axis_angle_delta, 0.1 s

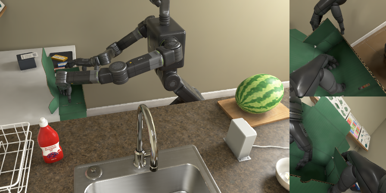R 585 -33 937, 55 -15 -82, 79 -21 57, 96, tips 13 -10 123, 20 106 124, 4 106 125, -13 107 121, -28 104 102. L 632 110 857, 1 0 -100, -10 100 0, 59, tips 15 -10 124, 21 -85 125, 4 -83 125, -12 -85 121, -27 -87 109. Base. Camera 492 1383 1740, -21 -78 -59, -97 25 2

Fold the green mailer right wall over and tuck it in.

right position: 0.6 1.2 -0.5; rotation: 0.09 0.40 0.91 10.5; thumb: 0.4 0.3 0.0; index: 0.0 0.0 0.0; middle: 0.0 0.0 0.0; ring: 0.0 0.0 0.0; little: 0.0 0.0 0.0
left position: -0.2 0.2 -1.4; rotation: 0.82 0.57 -0.07 1.1; gripper: 5.5; thumb: 0.1 -0.3 0.0; index: 0.1 0.3 0.0; middle: -0.1 -0.3 0.1; ring: 0.0 0.0 0.0; little: 0.0 0.0 0.0
base: 0.0 0.0 0.0
